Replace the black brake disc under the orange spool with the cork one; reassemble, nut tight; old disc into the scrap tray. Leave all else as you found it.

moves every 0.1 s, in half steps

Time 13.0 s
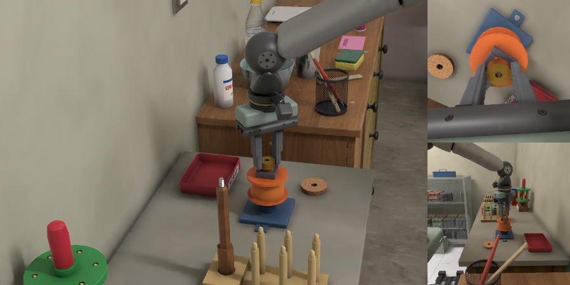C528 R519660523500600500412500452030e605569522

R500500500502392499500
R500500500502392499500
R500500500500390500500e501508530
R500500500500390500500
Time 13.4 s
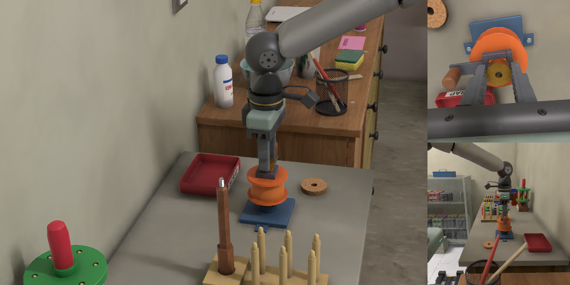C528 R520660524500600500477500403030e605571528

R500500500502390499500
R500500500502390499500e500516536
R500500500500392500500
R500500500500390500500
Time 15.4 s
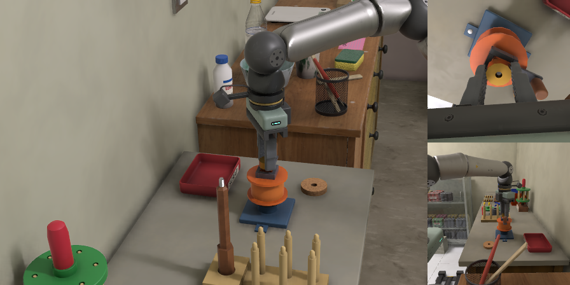C528 R519659524500600500474500597030e600600564

R500500500500500500510
hold
R500500500500508500500
R500500500500548500500e505484491
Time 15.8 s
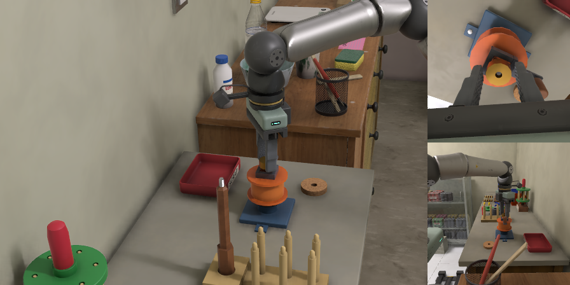C528 R519659524500600500477500597040e600599564

R500500500500588500500
R500500500500606500500
R500500500500610500500e512458465
R499500498500610500500
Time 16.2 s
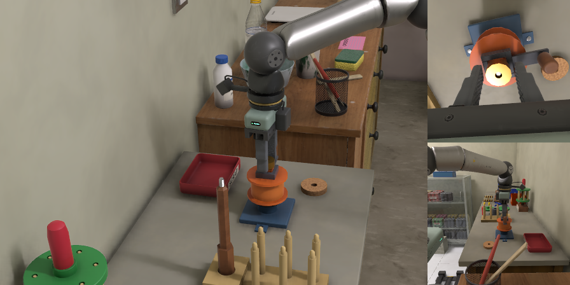C528 R519659524500600500549500587040e603591558

R499500498500610500500
R502498499500608500500e508464463
R501500502500608500500
R500500500500608500500
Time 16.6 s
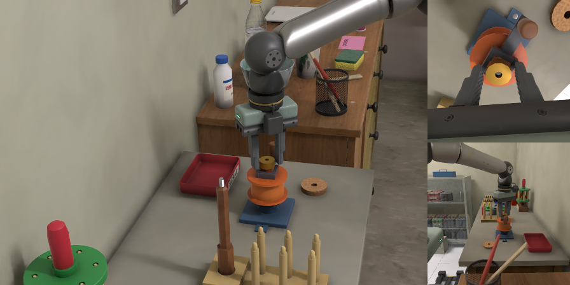C528 R520660524500600500598500522040e604583549

R499498498501610502500
R500500500500610500500e505472460
R500500500500608500500
R501500502500608500500
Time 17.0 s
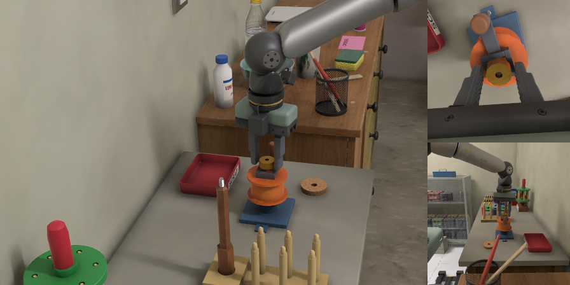C528 R519660524500600500582500442040e605576540

R502498499500610500500e502482463
R500500500500608500500
R498500501500608500500
R500500500500610500500
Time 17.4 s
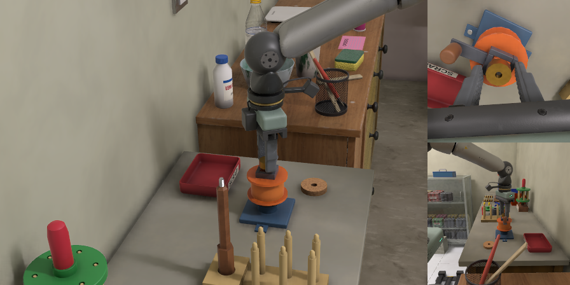C528 R519659523500600500512500401040e605572531

R500500500500610500500
R500500500500608500500e499492476
R500500500500608500500
R500500500500610500500
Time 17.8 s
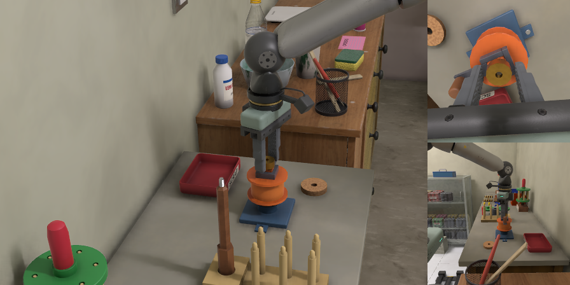C528 R520659524500600500434500425040e605570525

R499500498500610500500
R500500500500608500500
R500500500501608502500e501494484
R500500500501610502500
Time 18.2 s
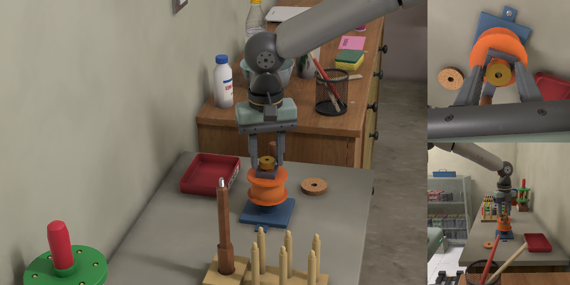C528 R519659523500600500400500498040e604569520

R501500502500610500500
R500500500500608500500
R500500500500610500500
R500500500500610500500
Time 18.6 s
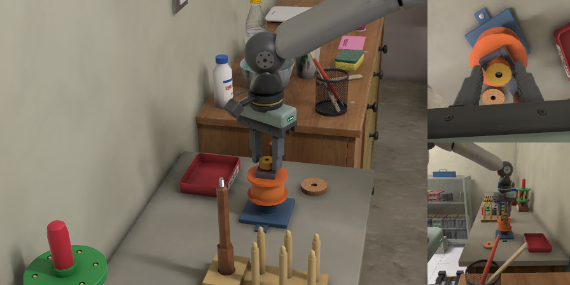C528 R519659524500600500432500574040e603568515

R500500500500600500500
R500500500501562502500
R500500500501522502500
hold
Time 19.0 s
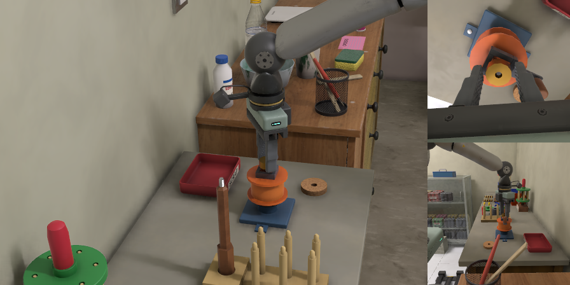C528 R519659524500600500475500597040e603568512

R500500500500500500460
hold
hold
hold
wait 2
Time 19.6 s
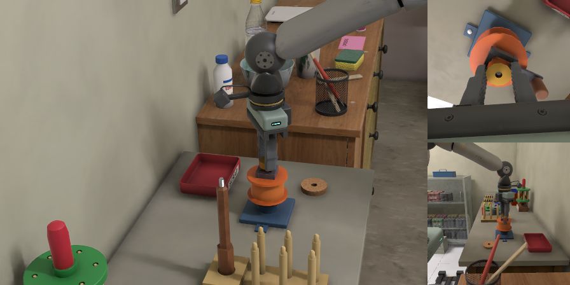C528 R519660524500600500475500597030e603568512

R500500500500452500500e503502514
R500498500500406500500
R500498500500392500500
R500498500500392500500
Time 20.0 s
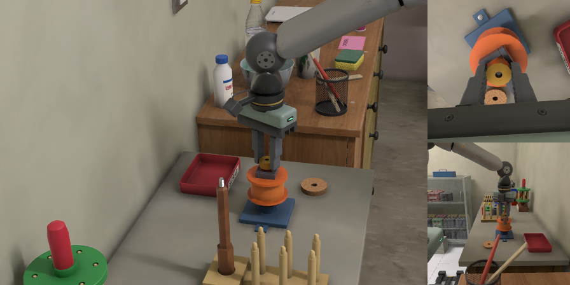C528 R519659524500600500421500561030e604568516

R500498500500390500500
R500498500502390499500e502504523
R500498500502390499500
R500498500500392500500
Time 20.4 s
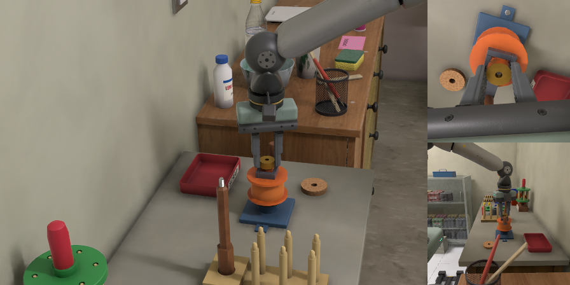C528 R519659524500600500402500482030e605569520

R500498500500392500500
R500498500502390499500
R500498500502390499500e502508528
R500498500500390500500
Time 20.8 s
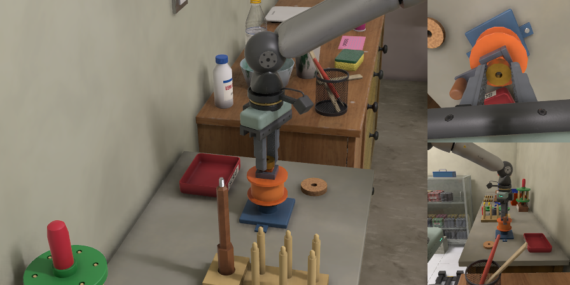C528 R519659524500600500448500415030e605570525

R500496500500390500500
R500496500502390499500
R500496500502392499500e501512533
R500496500502392499500
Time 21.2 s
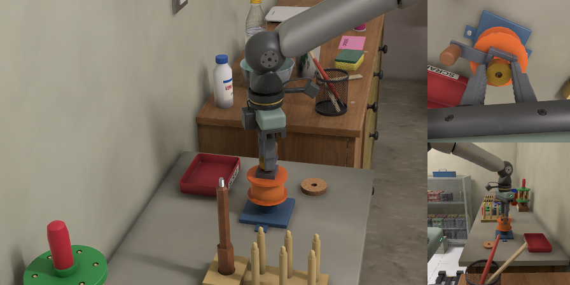C528 R519659524500600500528500404030e605573532

R500496500500390500500
R500496500500390500500e501518538
R500496500502390499500
R500496500500392500500e499524543
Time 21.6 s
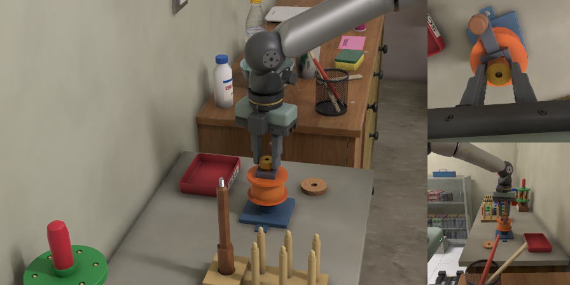C528 R519659523500600500590500457030e605576540

R500496500500392500500
R500496500500390500500
R500494500500390500500e497532544
R500494500500390500500
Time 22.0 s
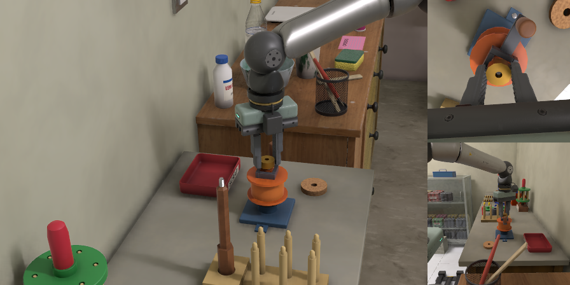C528 R520659524500600500592500539030e605583550

R500494500500392500500
R500494500500392500500e492538539
R500494500500390500500
R500494500500390500500
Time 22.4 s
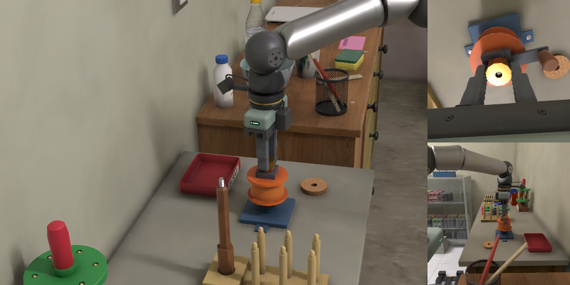C528 R520659524500600500533500594030e603592558

R500494500500392500500e488544535
R500494500500400500500
R500494500500438500500
R500494500500478500500
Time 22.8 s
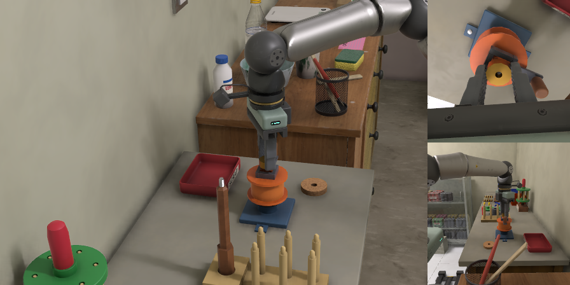C528 R520659524500600500475500597030e601599564

hold
hold
R500494500500500500510
hold
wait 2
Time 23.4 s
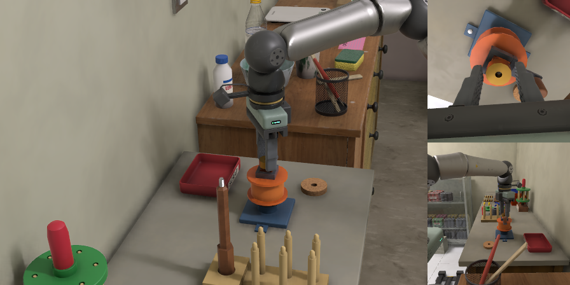C528 R519658524500600500475500597040e600599564

R500496500
hold
R500502500500508500500
R502502499500546500500
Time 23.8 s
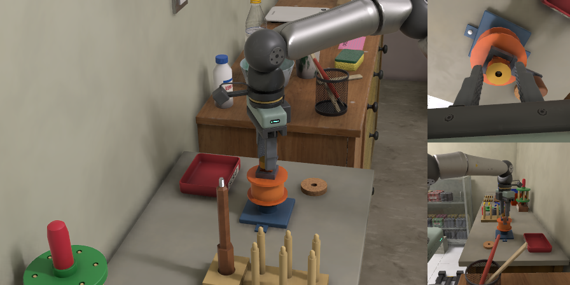C528 R519659524500600500482500598040e600599564

R502500499500588500500
R500498500500606500500e510462471
R500500500500610500500
R500502500500608500500
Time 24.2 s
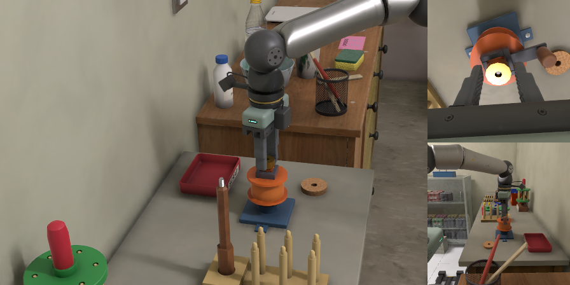C528 R520659524500600500558500581040e603591558

R499500498500608500500
R500500500500610500500e508464463
R500498500501610502500
R500500500501608502500
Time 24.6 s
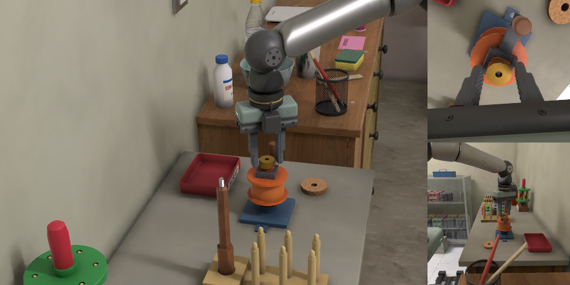C528 R519659524500600500599500512040e605582549

R499500498500608500500
R500500500498610501500e503476461
R500500500500610500500
R501500502500608500500
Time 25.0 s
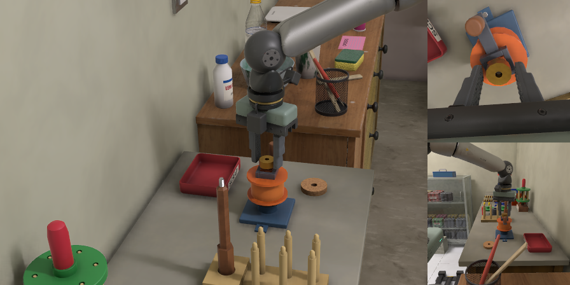C528 R519659524500600500575500434040e605576539

R500500500500608500500
R500500500500608500500e500484469
R500500500500610500500
R500500500500610500500
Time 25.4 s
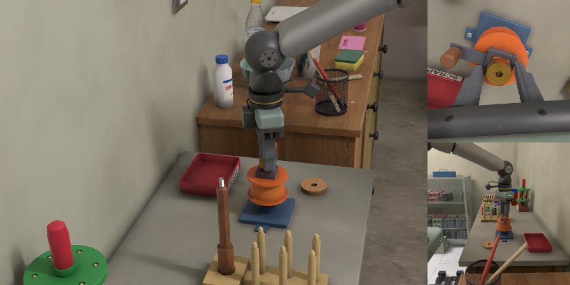C528 R519659524500600500501500400040e605572531

R500500500500608500500
R500500500500608500500e501492475
R500500500500610500500
R500500500500610500500
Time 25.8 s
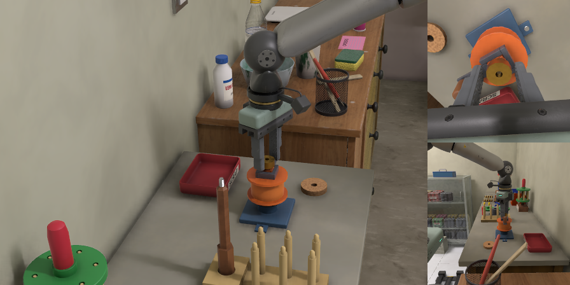C528 R519659524501600500426500432040e605570524

R499500498501608502500
R500500500501608502500
R500500500500610500500e499496485
R500500500498610501500
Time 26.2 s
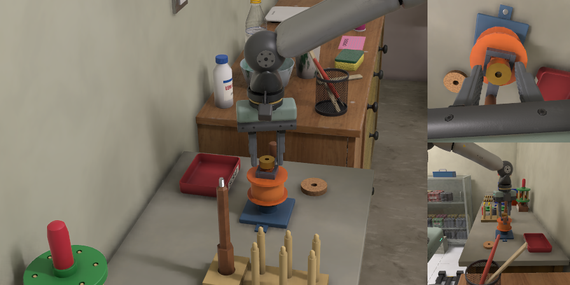C528 R519659524500600500400500509040e604569519

R500500500498608501500
R500500500500608500500
R500502500500610500500
R500500500500610500500
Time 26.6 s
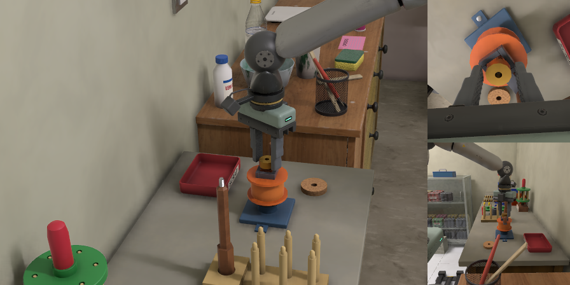C528 R519659523500600500440500580040e604568515

R500500500500602500500
R500500500500562500500
R500500500500522500500
hold
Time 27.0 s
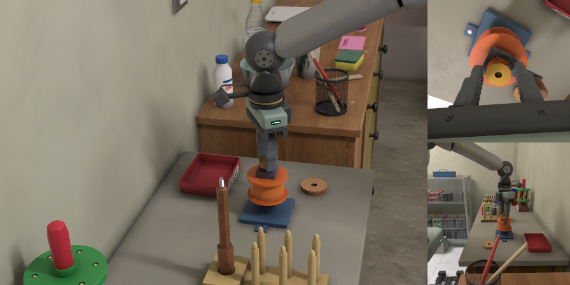C528 R519659524500600500475500597040e603568513

R500500500500498500460
hold
hold
hold
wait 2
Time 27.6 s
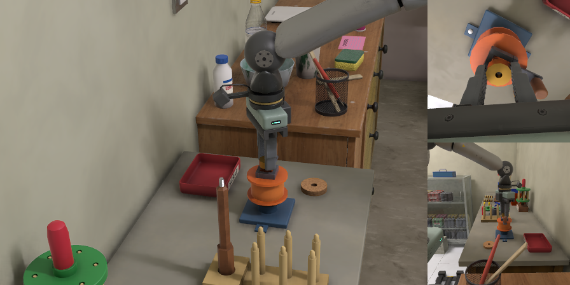C528 R519659523500600500474500597030e603568513

R500500500500456500500e502502513
R500500500502412499500
R500500500500396500500
R500500500500394500500
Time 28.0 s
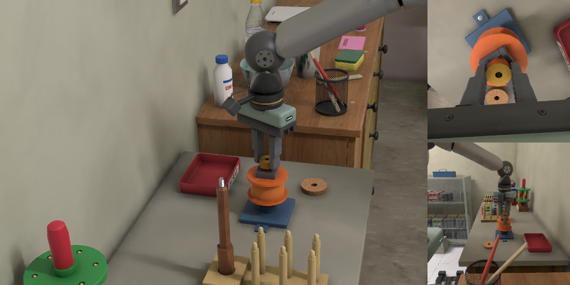C528 R519659523500600500422500563030e604568515

R500500500500394500500e503502521
R500498500500396500500
R500498500500396500500
R500498500500394500500
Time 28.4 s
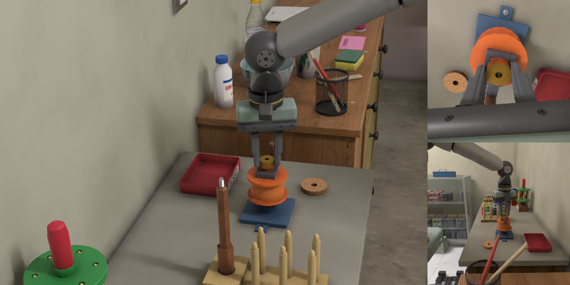C528 R519659523500600500401500488030e604569519

R500498500500394500500e504506522
R500498500500394500500
R500498500500396500500
R500498500500396500500
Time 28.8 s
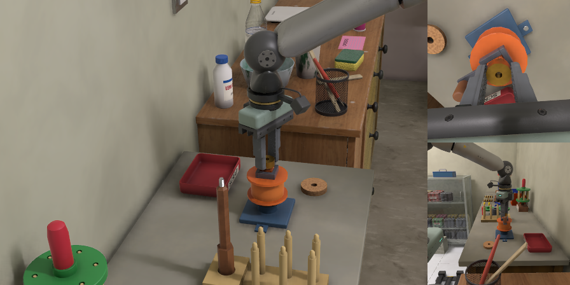C528 R519659523500600500440500420030e605570524

R500498500500394500500e503508530
R500498500500394500500
R500498500500394500500
R500498500500396500500
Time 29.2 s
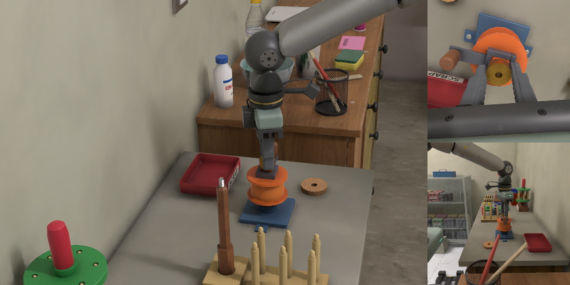C528 R520659524500600500517500401030e605572530

R500498500500396500500e501514535
R500496500500394500500
R500496500500394500500
R500496500500396500500e500520540
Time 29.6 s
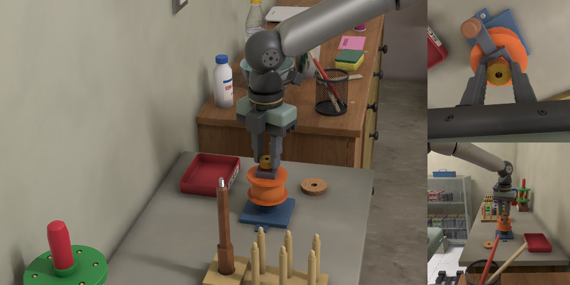C528 R519659524500600500583500444030e606575538

R500496500500396500500
R500500500500396500500
R499500498500396500500e497530544
R500500500500394500500
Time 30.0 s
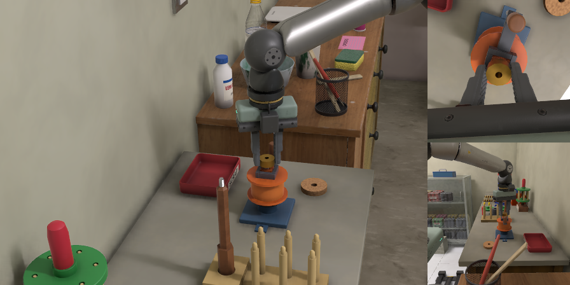C528 R519658524500600500598500520030e605581547

R500500500500394500500
R502500499500396500500
R500500500500396500500e491540540
R500500500500394500500
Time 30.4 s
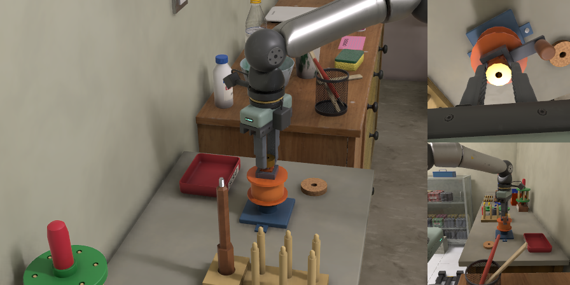C528 R519658524500600500553500585030e604589556

R500500500500396500500
R500498500500396500500e487542533
R500498500500396500500
R500500500500402500500
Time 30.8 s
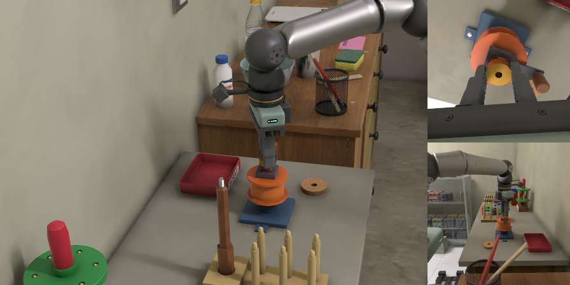C528 R519658524500600500477500597030e601598563

R500500500500440500500
R500500500502480499500
hold
R500500500500500500500
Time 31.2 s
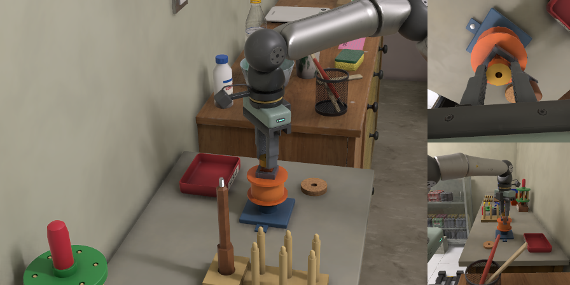C528 R519658524500600500460500591030e600600565

R500498500
R500486500
R499474498500502500500
R496472495500508500500
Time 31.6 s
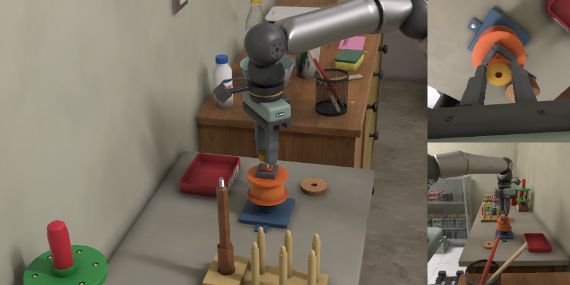C528 R519655523500600500461500592030e600599564

R488476493500516500500e489494487
R475482485500524500500
R465488479500530500500
R461496475500534500500
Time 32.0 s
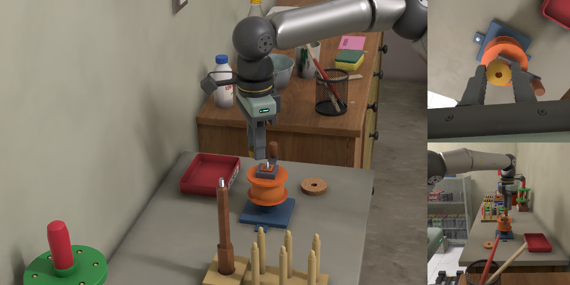C528 R513651520500600500480500598030e596598560

R459502475500536500500
R456506475501534502500
R458510474501534502500
R461516475500536500500
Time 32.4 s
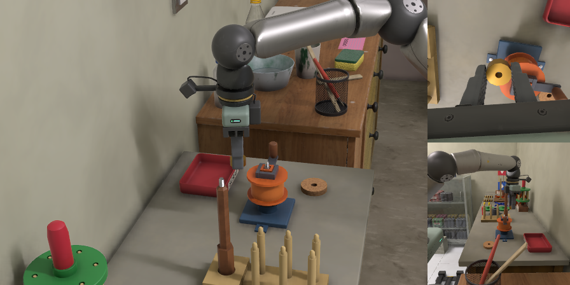C528 R504653514500600500507500600030e587597552

R462518476500536500500
R463522478500534500500
R465528479501534502500e466518481
R466532481501536502500
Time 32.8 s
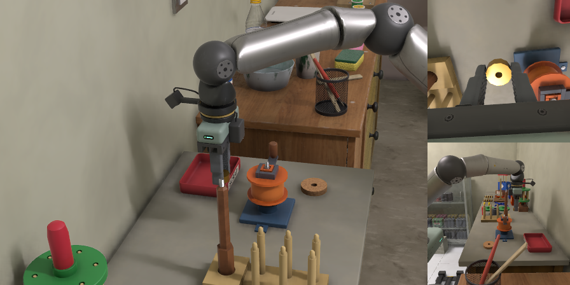C528 R496659509500600500534499594030e580600546

R470534484498536501500
R474538484498534501500
R478542486500534500500
R480542487500536500500
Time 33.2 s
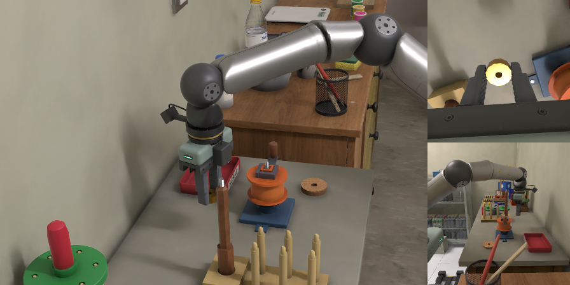C528 R490668506500600500558500582030e574604543

R485544492500536500500
R489546492501534502500
R493548495500534500500
R494542496500530500500
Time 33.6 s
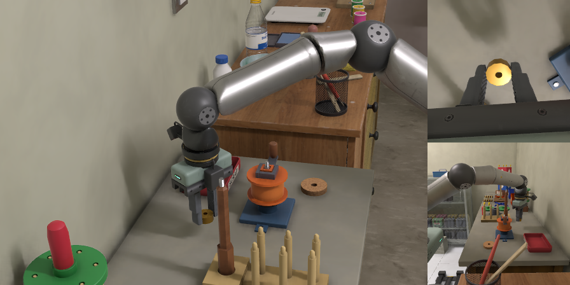C528 R488678504500600500577500563030e570606541

R496536500500526500500
R500528500500518500500e495512504
R500520500500510500500
R500510500
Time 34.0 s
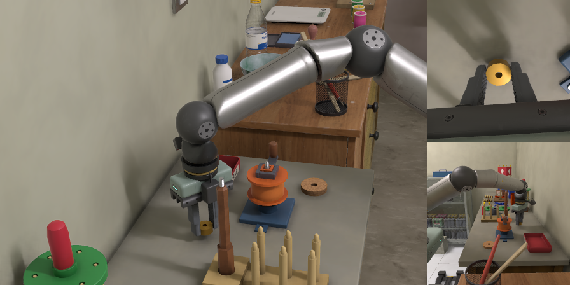C528 R488684504500600500584500554030e569609541

hold
R500500500
hold
R500500500
R500508500
R500518500
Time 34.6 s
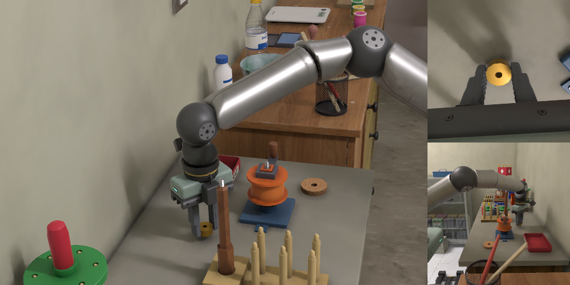C528 R488685504500600500584500554030e569609541

R500518500
R500514500
hold
R500502500
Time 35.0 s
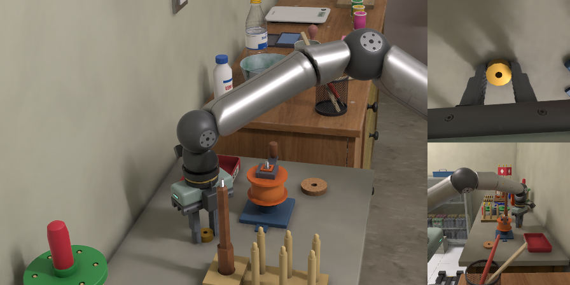C528 R488688504500600500584500554030e568610541

hold
hold
R500502500500500500515
hold
hold
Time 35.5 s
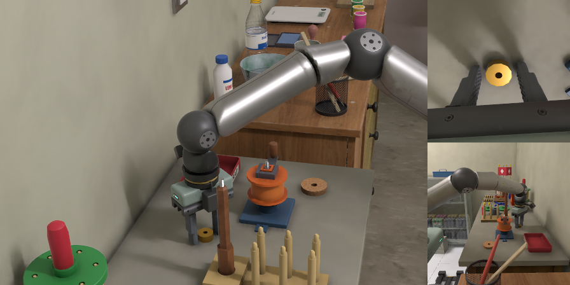C528 R488688504500600500584500554045e568610541

hold
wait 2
R500482500
R500460500504500503500
R505434502511498508500
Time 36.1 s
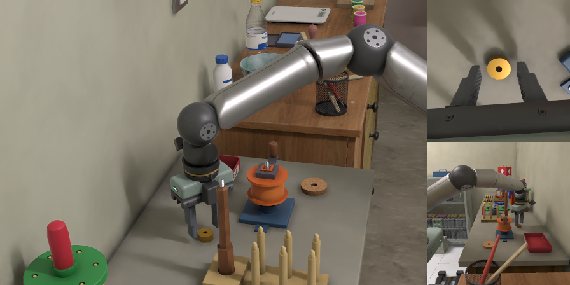C528 R488682504498600502584500554045e569608540

R510416506518496514540e534440488
R520404515522496518540e550428489
R533404522525496519540e565420488
R551412531527496518514
